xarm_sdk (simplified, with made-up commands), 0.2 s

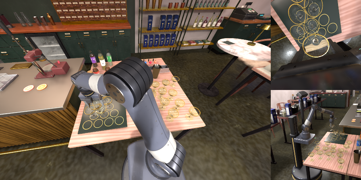R 394 365 251, 0 0 -100, -6 -100 0, 82. Base. Head -7 48. Camera 19 145 777, 66 -8 -74, -12 -99 0
arm.set_servo_cartesian([393.9, 364.7, 251.0, 180.0, -0.2, -3.7])
arm.set_gripper_position(636)
base.move(0.0, 0.0, 0.0)
head.move(-7.0, 48.0)

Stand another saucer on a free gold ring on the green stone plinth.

arm.set_servo_cartesian([375.3, 398.5, 243.2, 179.9, 0.3, -1.7])
arm.set_gripper_position(621)
base.move(0.0, 0.1, 0.0)
